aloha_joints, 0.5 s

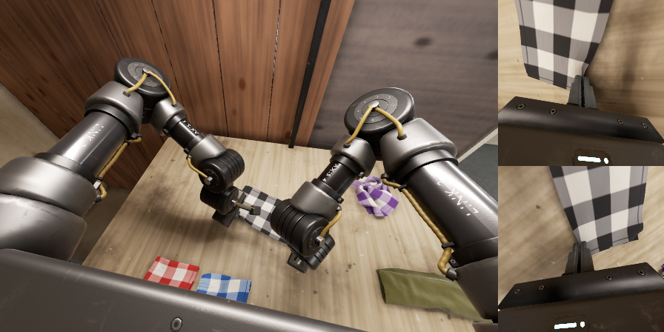R joints 91 -10 -129 134 -75 -30 164, 323 -107 841, 25 -9 -97, 91 -32 26, 2. L joints 93 11 -126 126 -59 -33 90, 401 112 841, 25 -9 -97, -91 33 -26, 2. Torso joints 757. Base. Camera 125 14 1448, 63 12 -77, 18 -98 0
[1.618, 0.184, -2.204, 2.205, -1.022, -0.579, 1.573, 0.02, 1.592, -0.179, -2.249, 2.346, -1.315, -0.526, 2.869, 0.02, 0.757, 0.000, 0.000, 0.000]

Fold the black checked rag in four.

[1.612, 0.185, -2.207, 2.204, -1.021, -0.584, 1.570, 0.00, 1.588, -0.174, -2.247, 2.343, -1.311, -0.528, 2.862, 0.00, 0.757, 0.000, 0.000, 0.000]
